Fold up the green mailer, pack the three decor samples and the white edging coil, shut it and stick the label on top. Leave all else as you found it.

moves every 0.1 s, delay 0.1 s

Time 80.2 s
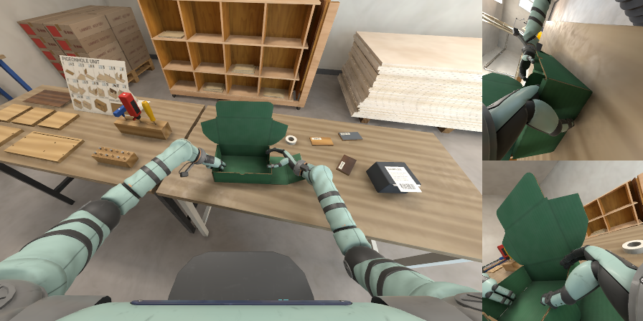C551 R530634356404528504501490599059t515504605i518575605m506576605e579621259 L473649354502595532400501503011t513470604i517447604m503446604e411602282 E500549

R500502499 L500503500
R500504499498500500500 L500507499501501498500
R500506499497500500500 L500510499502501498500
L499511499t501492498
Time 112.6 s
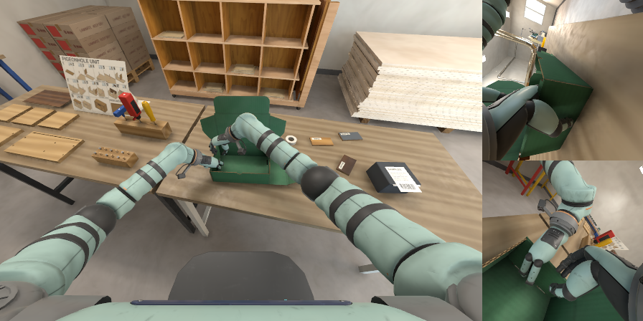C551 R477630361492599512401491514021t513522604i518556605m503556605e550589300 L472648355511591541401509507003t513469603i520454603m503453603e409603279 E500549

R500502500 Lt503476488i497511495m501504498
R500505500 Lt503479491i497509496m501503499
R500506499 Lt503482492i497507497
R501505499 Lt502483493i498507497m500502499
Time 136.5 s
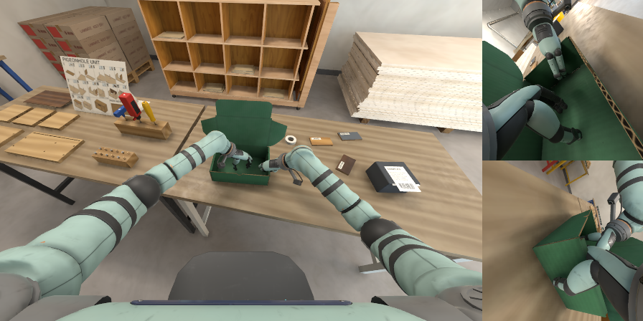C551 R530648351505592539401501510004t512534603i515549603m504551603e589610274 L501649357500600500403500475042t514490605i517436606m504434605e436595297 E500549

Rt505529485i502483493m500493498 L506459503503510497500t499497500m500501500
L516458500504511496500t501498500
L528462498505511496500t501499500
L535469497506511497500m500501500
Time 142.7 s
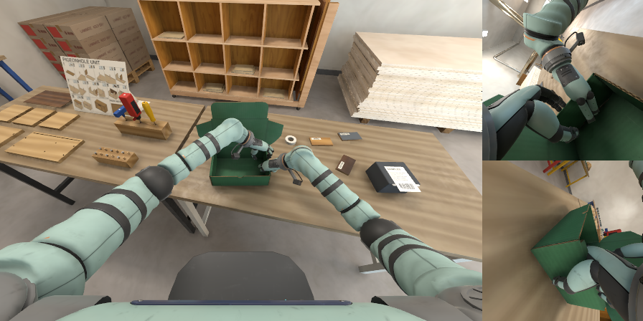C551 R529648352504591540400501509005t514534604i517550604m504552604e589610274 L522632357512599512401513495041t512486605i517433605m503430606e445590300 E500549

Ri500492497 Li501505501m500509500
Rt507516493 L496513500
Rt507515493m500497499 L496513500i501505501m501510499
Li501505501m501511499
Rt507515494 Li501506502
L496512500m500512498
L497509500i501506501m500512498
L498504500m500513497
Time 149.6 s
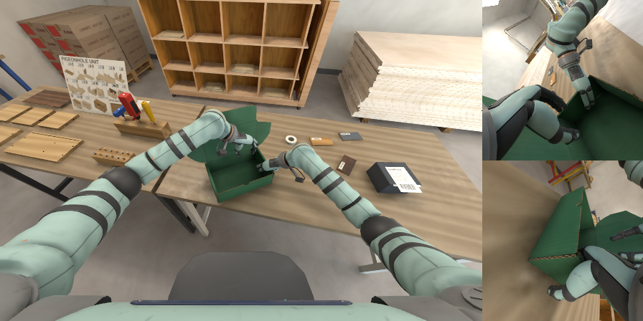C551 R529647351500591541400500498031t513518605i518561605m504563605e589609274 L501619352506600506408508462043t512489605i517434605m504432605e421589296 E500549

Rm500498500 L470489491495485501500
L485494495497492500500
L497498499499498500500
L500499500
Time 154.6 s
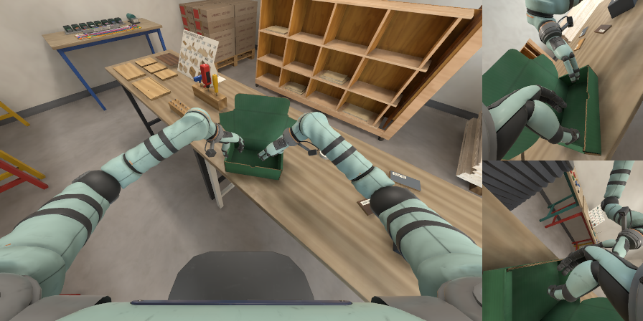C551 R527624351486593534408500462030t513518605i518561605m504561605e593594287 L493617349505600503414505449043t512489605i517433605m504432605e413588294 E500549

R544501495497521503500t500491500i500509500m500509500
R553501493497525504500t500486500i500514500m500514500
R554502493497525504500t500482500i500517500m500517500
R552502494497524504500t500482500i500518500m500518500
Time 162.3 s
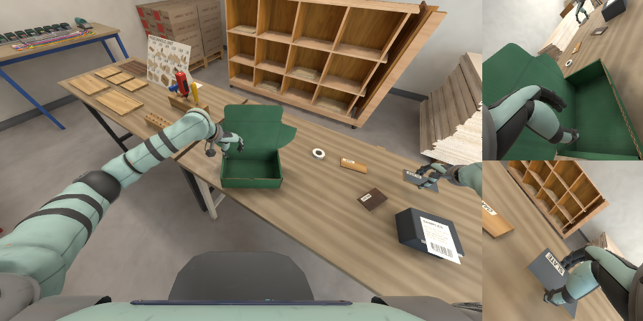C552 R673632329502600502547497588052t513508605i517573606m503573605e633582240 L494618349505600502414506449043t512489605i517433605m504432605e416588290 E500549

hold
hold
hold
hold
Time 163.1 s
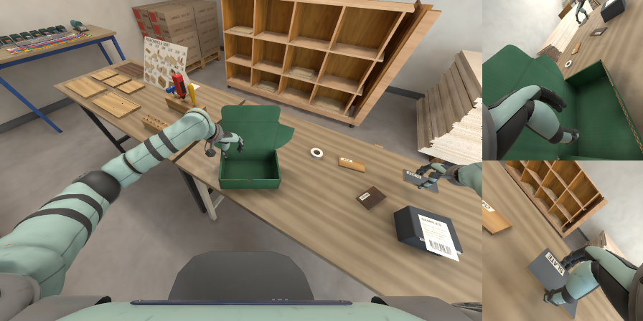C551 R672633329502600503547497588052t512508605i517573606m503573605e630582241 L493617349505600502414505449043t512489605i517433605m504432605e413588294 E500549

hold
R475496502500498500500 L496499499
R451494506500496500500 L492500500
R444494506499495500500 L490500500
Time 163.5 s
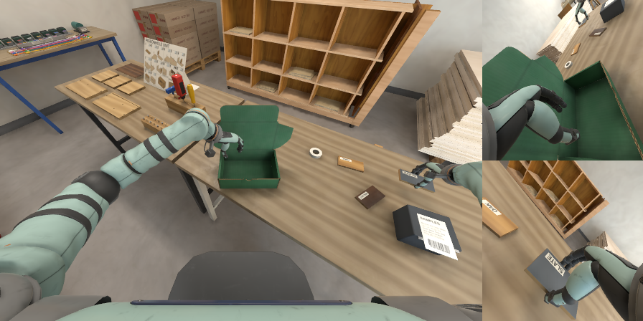C551 R664633331502600503545497589052t511508605i517572606m503573605e629582240 L492617350504600503414505449043t512489605i517433605m504432605e412588294 E500549

R444494506499495500500 L491499499500500500500
R445495505500495501500 L493499498499500501500
R445495505500494501500 L493499499
R445495506500494501500 L493499499
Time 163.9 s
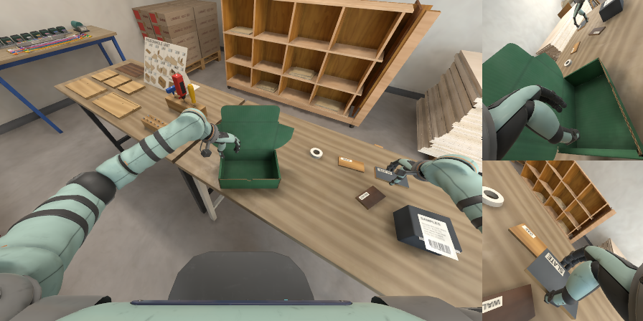C551 R638631334502600502537497593052t511508605i517572606m503573605e629584237 L488617350504600502414504449043t512489605i517433605m504432605e410587293 E500549

R444495506500495501500 L492500499
R444494506499495501500 L492500499500501501500
R444493506499495500500e491514515 L492500499
R445494506500495500500 L492500499
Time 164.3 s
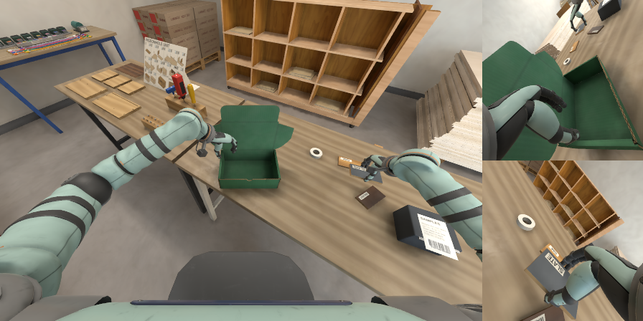C551 R614629337502600501530498595052t511508605i517572606m503573605e626589242 L485618350503600502414503449043t512489605i517433605m504432605e408587292 E500549

R446495506500494501500t503531494 L492499499
R446495506500494501500 L493499499
R446494506500495501500 L493499499
R446494505500495501500 L492499499499500501500
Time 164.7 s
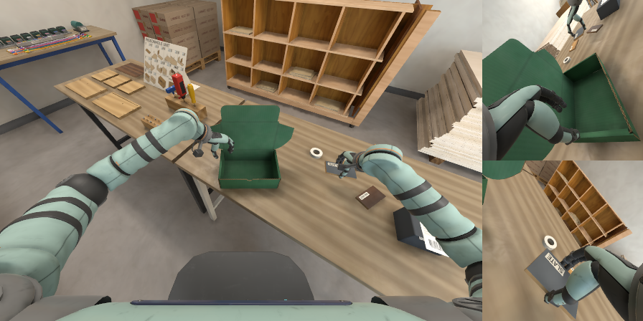C551 R590628340501600502522498597052t512508605i517572606m503573605e620595251 L482618350503600502414503449043t512489605i517433605m504432605e406587291 E500549

R446494505499495500500 L492499499
R446494506499495500500 L492500499
R445495506500495501500 L493500499
R446495505500495501500 L493499499
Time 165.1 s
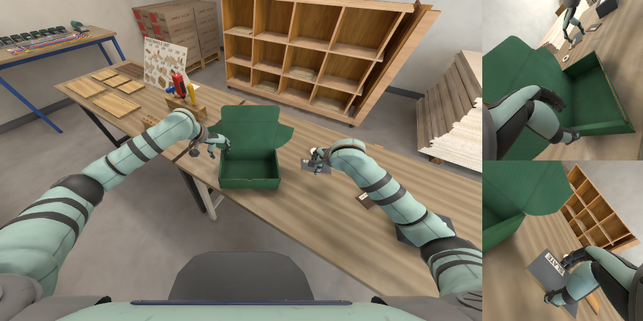C551 R569626342501600501516499599052t512508605i517572606m503573605e612600261 L480619350502600501414502449043t512489605i517433605m504432605e405587291 E500549

R446494505500495500500 L493499498500500501500
R446495506500495500500 L493499498
R446495506500495501500 L492500499
R447495505500495501500 L492500499
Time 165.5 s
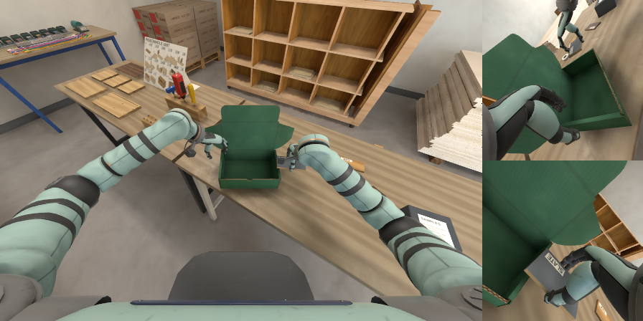C551 R545625345501600501508499600052t512508605i517572606m503573605e598604273 L477619349501600501414501449043t512489605i517433605m504432605e403586290 E500549

R448496505500495501500 L493499499
R454502505500495501500 L495499499499501501500
R463511503500496500500 L496499499
R476526501500497500500 L497499499
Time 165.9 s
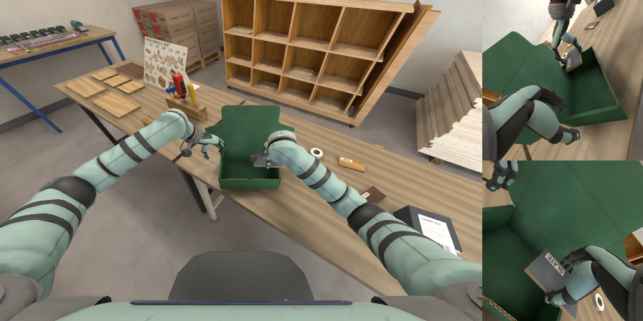C551 R524625347500600500501500600052t512508605i517572606m503573605e582606282 L474619349500600500413500450043t512489605i517433605m504432605e402586289 E500549

R488538500
R497542500e502504494
R501540499
R502530499
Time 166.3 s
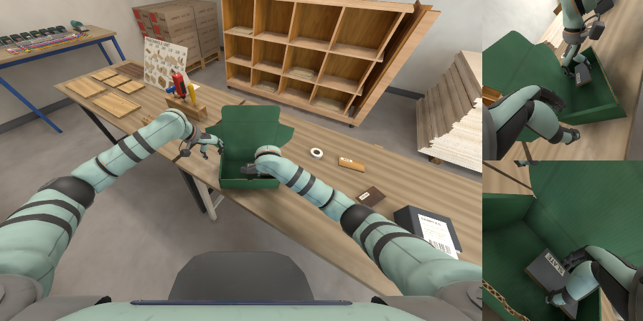C551 R518644348501600500499500600052t512508605i517572606m503573605e578608281 L473620349500600500413500450043t512489605i517433605m504432605e402586288 E500549

R502519498t503524497i500484499m500493499
R501509498t501508500i500495500m500498500
Rt500499500i500501500m500501500
Ri500502500m500502500
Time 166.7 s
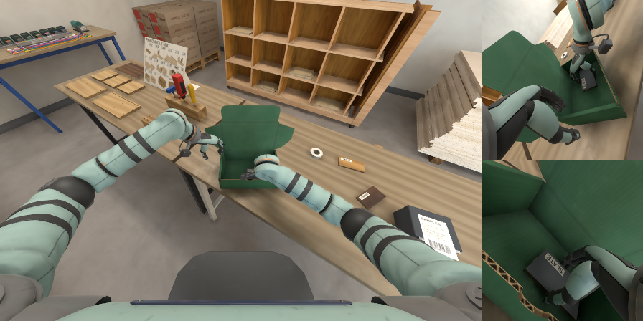C551 R518650348500600500499500600055t512506605i517573606m503573605e578609279 L473620349500600500413500450043t512489605i517433605m504432605e402586288 E500549

Rt500499500i500502500m500502500
Rt500498500i500502500m500502500
Rt500493499i500506500m500505500
Rt500490499i500509500m500507500
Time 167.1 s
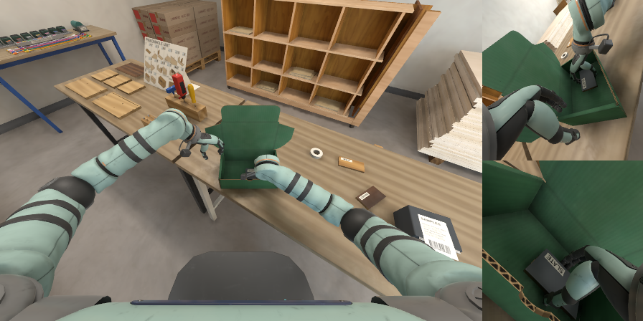C551 R518650348500600500499500600059t512504605i517576606m503576605e578609279 L473620349500600500413500450043t512489605i517433605m504432605e402586288 E500549

Rt501493499i500509499m500505500
Ri500503499
Rt501500500i500498499
Ri500501499
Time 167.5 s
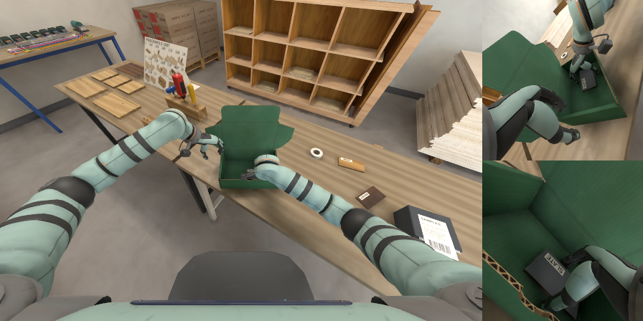C551 R518650348500600500499500600072t512497604i517582606m503581605e578609279 L473620349500600500413500450043t512489605i517433605m504432605e402586288 E500549

hold
Ri501505498
Ri501504498
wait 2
R501499500
R501500501
Ri500504498
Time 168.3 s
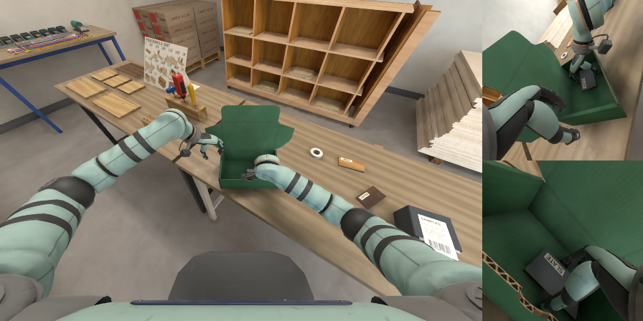C551 R518650348500600500499500600071t513497604i518581607m503581605e578609279 L473620349500600500413500450043t512489605i517433605m504432605e402586288 E500549

R501499499i500505497
Rm500501501
Ri500504496
R501489499i500499499
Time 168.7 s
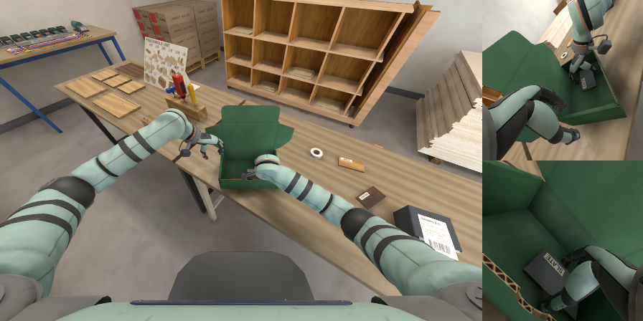C551 R519650348500600500499500600073t513497604i518584605m503581605e579609280 L473620350500600500413500450043t512489605i517433605m504432605e402586289 E500549

R501467499i500497501
R502452499e502491510
R505452498500499500500
R513459496500498500500t500496500i500503500m500503499
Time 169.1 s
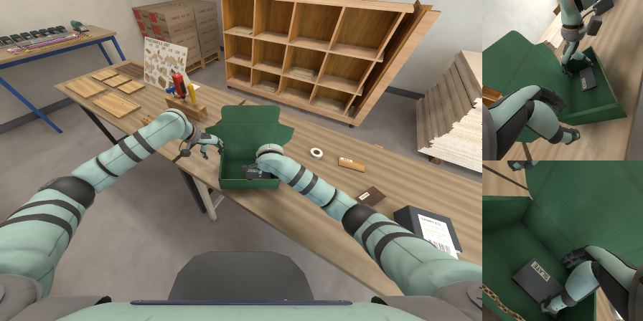C551 R520633348500600500499500600072t513497604i518582605m503582606e580606282 L473620349500600500413500450043t512489605i517433605m504432605e402586288 E500549

R524471493500497500500t500495500m500505500
R536484490500496500500i500504500
R545495488499495500500
R550501487499494500500
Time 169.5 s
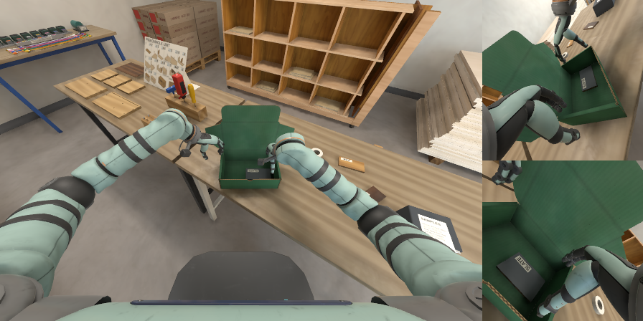C551 R532625345500600500494500600081t513492604i518586605m503587606e588605280 L473620349500600499413500450043t512489605i517433605m504432605e402586288 E500549

R552503486500494500500
R552503486500494500500
R552503487500494499500
R551503487500494499500
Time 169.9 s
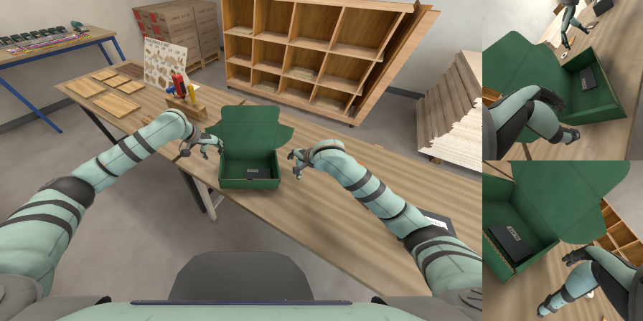C551 R554627340500600500484500599081t513492604i518587605m503587606e607601267 L473620350500600500413500450043t512489605i517433605m504432605e401586289 E500549

R551503487500494500500
R551503486500494500500
R552503486499494500500
R552503487499494500500
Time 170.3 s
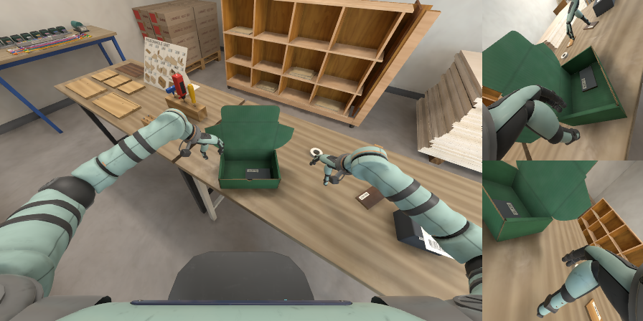C551 R577629334500600500475500597081t513492604i518587605m503587606e622592251 L473620350500600500413500450043t512489605i517433605m504432605e401586289 E500549

R551503487500494500500
R551503486500494499500e512481475
R551503486500494499500e509484478
R551503486500494499500e506487482
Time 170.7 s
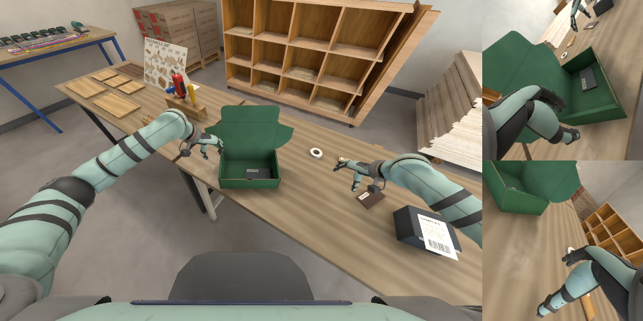C551 R601631329500600500466500594081t513492604i518587605m503587606e630581239 L473620350500600500413500450043t512489605i517433605m504432605e401586289 E500549

R551503487500493499500e504491486
R551503487500493499500e501497491
R551503486500494499500
R540502489500495500500
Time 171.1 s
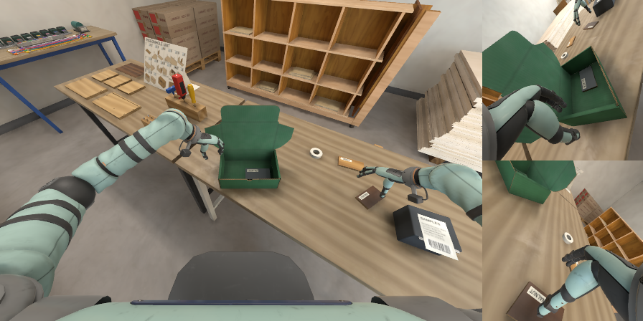C551 R624633323500600500457500590081t513492604i518587605m503587606e632578232 L473620350500600500413500450043t512489605i517433605m504432605e401586289 E500549

R519501494
hold
R498498499
hold
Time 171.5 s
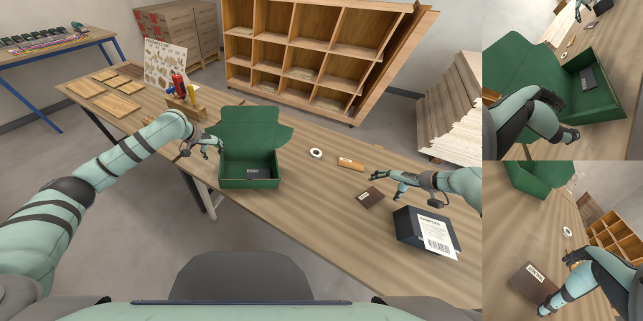C551 R632634321499600500454499589081t513492604i518587605m503587606e631578231 L473620350500600500413500450043t512489605i517433605m504432605e401586289 E500549

hold
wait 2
R498498499
hold
hold
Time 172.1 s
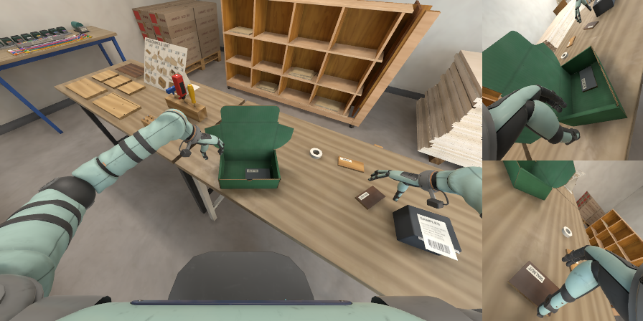C551 R632634321499600500454500589081t513492604i518587605m503587606e631578231 L473620350500600500413500450043t512489605i517433605m504432605e401586289 E500549

hold
R499516500500498499500
R498533500500497499500t500504500i500496500m500498499
R498531500500498500500m500496499
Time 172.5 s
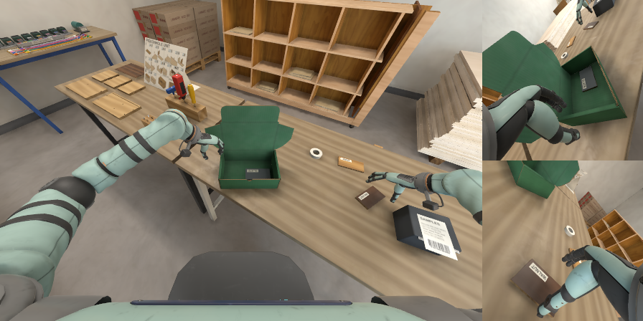C551 R631641322500600500452500588080t513493604i518586605m503586606e630583233 L473620350500600500413500450043t512489605i517433605m504432605e401586289 E500549

R499523500t500502501i500499501m500501500
R499517499t500507501i500496501m500498500
R499513499t500501500i500499500
R499506499i500498500
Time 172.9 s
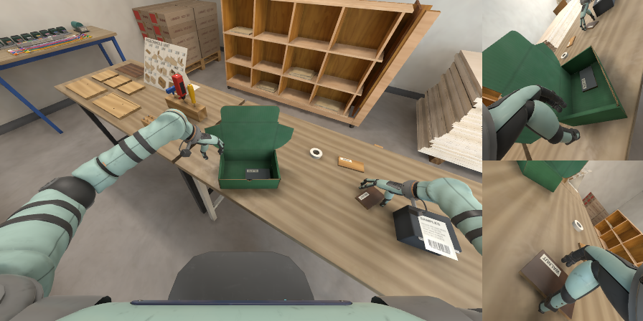C551 R631651322500600499451500587070t513499605i518580607m503584605e627589235 L473620350500600500413500450043t512489605i517433605m504432605e401586289 E500549

Rt500497499i500504498
R499499499500499500500i500506497
Rt500503500m500497500
Rt500506500i500503498m500494500
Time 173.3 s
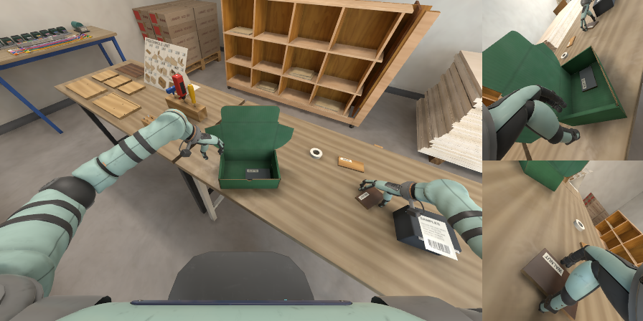C551 R631651322500600500450500587073t513497604i517581607m503583605e626589235 L473620350500600500413500450043t512489605i517433605m504432605e401586289 E500549

hold
Rt500505500i500501499m500494501
Rt500505500i500502498m500494500
Rt500506500
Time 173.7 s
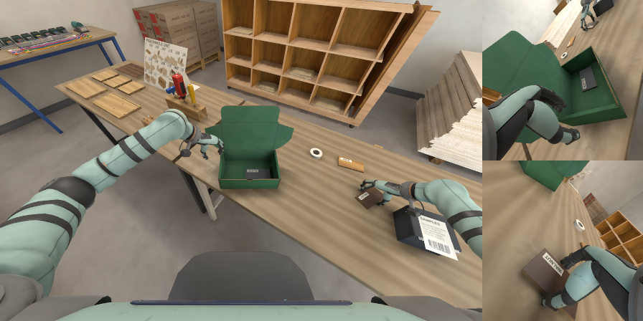C551 R631651322500600500450500587064t513503604i517580607m503578605e626589235 L473620350500600500413500450043t512489605i517433605m504432605e401586289 E500549

Ri500507498m500495500
Rt500505500m500495500
Rt500506500i500502499m500498500
Rt500519498i500491502m500493500
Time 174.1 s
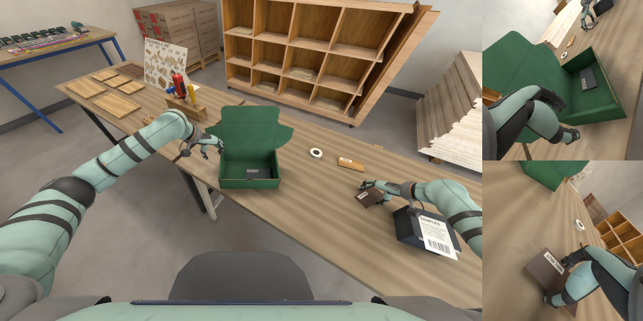C551 R631651322500600500450500587059t513507604i517583606m503575605e626589235 L473620350500600500413500450043t512489605i517433605m504432605e401586289 E500549

Rt502532493i500481502m500488498
Rt502534491i500482501m501485498
R499497499t502533491i500483500m501482497
R500486499i500482500m501481497
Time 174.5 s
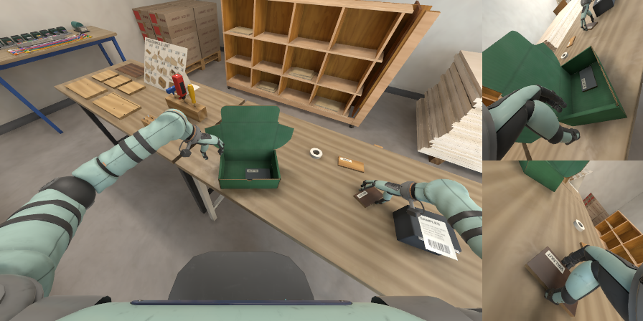C551 R631651322500600500450500587052t514512604i517577607m503576605e626589235 L473620350500600500413500450043t512489605i517433605m504432605e401586289 E500549

R500473499
R499460499t501533490
R498456499
R498470499
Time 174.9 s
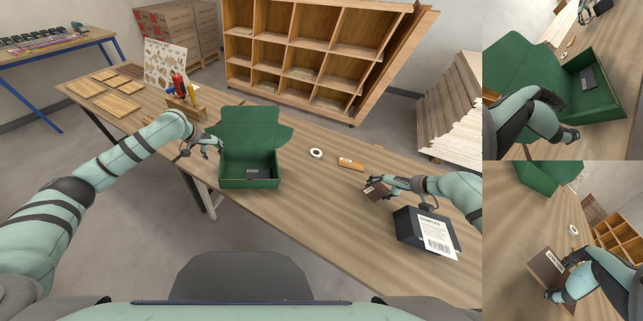C551 R631638322500600500450500587052t514511605i518576607m503575605e629583233 L473620350500600500413500450043t512489605i517433605m504432605e401586289 E500549

R499489499
hold
hold
R477496504500503500500
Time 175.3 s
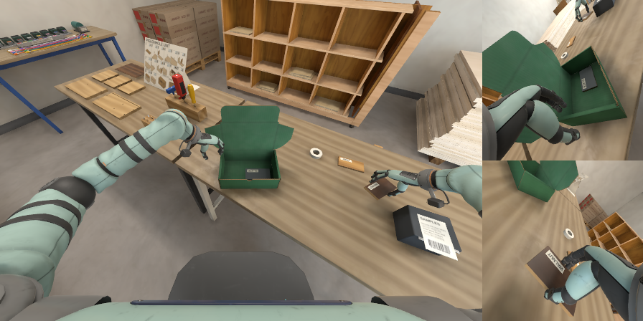C551 R631634322500600500450500587052t514511605i518576607m503575605e631578232 L473620350500600499413500450043t512489605i517433605m504432605e401586289 E500549

R455493509500506500500
R447492511501507500500
R447492511501507500500
R447492511500506500500e497507516
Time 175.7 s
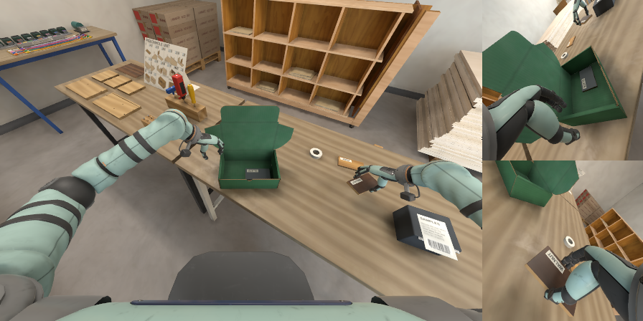C551 R610631327500600500459500591052t514511605i518576607m503575605e632576235 L473620350500600500413500450043t512489605i517433605m504432605e401586289 E500549

R448492511500506500500
R448492511500507501500
R448492511501507501500
R448492511501506501500
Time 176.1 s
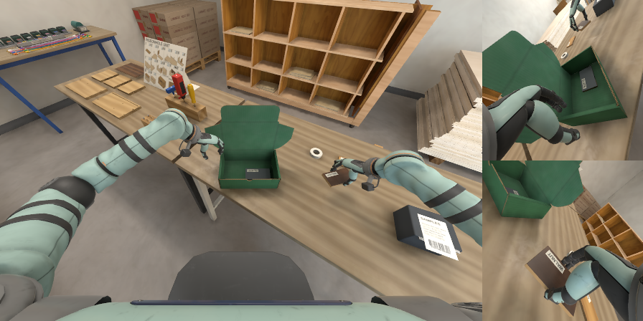C551 R590629331500600499468501595052t514511605i518576607m503575605e630580242 L473620350500600500413500450043t512489605i517433605m504432605e401586289 E500549

R448492510500506501500e480524531
R448492510500507500500e476525534
R448492511500507500500e473522537
R448493511500507500500e469520538
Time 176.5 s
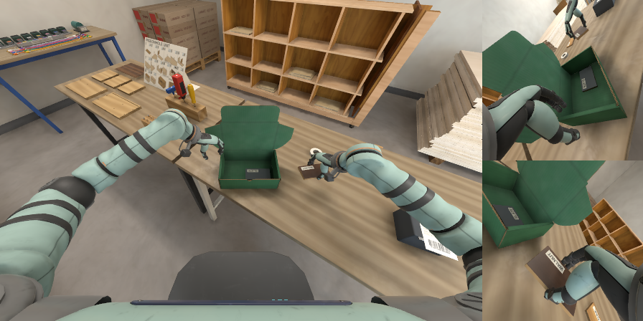C551 R568626336500600500477500597052t514511605i518576607m503575605e622590255 L473620350500600500413500450043t512489605i517433605m504432605e401586289 E500549

R448492511500506501500
R449493511500506501500
R449494511501507500500
R449495511501507500500
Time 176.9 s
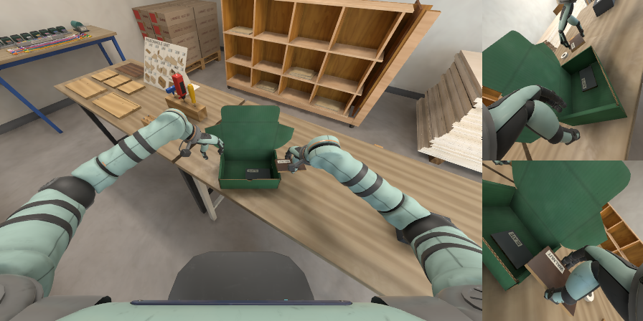C551 R545624341500600499487501599052t514511605i518576607m503575605e607598271 L473620350500600500413500450043t512489605i517433605m504432605e401586288 E500549

R449498511500506500500t500533490i500484500
R454503511500505500500
R462510509501505501500
R475524505501504501500
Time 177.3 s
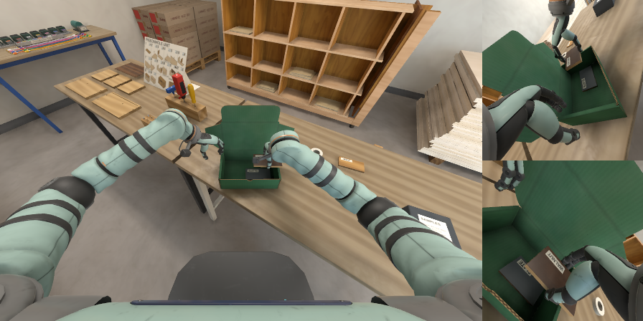C551 R524625347501600500497500600052t513511604i518576607m503575605e587602284 L473620349500600500413500450043t512489605i517433605m504432605e402586288 E500549

R487536502
R496540500
R501538499
R502529499
